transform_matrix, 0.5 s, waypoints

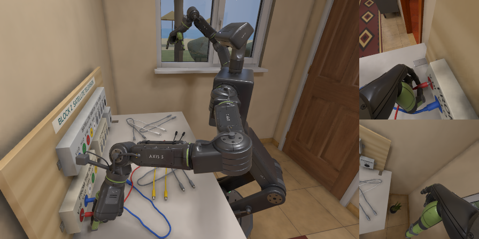R 431 -271 457, 0 0 -100, 100 0 0, 72, tips 15 -12 123, 15 105 124, 6 44 75, -10 40 66, -21 39 60. L 332 663 60, 58 -3 -81, 49 -79 38, 1, tips 18 -35 106, 19 -57 108, 6 -45 62, -10 -43 56, -22 -42 51. Base. Camera -17 920 574, 28 -85 -45, -94 -33 3
right matrix: 0.001 1.000 -0.001 0.431 1.000 -0.001 0.000 -0.271 0.000 -0.001 -1.000 0.457; gripper: 0.072; thumb: 0.015 -0.012 0.123; index: 0.015 0.105 0.124; middle: 0.006 0.044 0.075; ring: -0.010 0.040 0.066; little: -0.021 0.039 0.060
left matrix: 0.650 0.486 0.585 0.332 0.616 -0.787 -0.031 0.663 0.445 0.380 -0.811 0.060; gripper: 0.001; thumb: 0.018 -0.035 0.106; index: 0.019 -0.057 0.108; middle: 0.006 -0.045 0.062; ring: -0.010 -0.043 0.056; little: -0.022 -0.042 0.051
base: 0.000 0.000 0.000

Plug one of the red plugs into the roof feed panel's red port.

right matrix: 0.001 1.000 -0.001 0.430 1.000 -0.001 0.002 -0.271 0.002 -0.001 -1.000 0.457; index: 0.015 0.106 0.124; little: -0.020 0.039 0.060
left matrix: 0.649 0.486 0.586 0.337 0.616 -0.787 -0.030 0.666 0.447 0.380 -0.810 0.063; gripper: 0.000; thumb: 0.020 -0.048 0.099; index: 0.021 -0.045 0.101; ring: -0.010 -0.043 0.055; little: -0.021 -0.041 0.051
